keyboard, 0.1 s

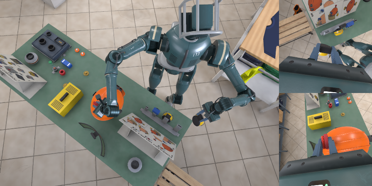R -208 1120 363, -56 72 41, 57 -2 82, 19. L 442 1126 293, -33 94 -11, -32 0 95, 35. Base. Camera 1466, 5 93 37, 100 -5 0

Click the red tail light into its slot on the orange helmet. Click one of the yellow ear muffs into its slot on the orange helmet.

R> d1 f5 x19 L> x35
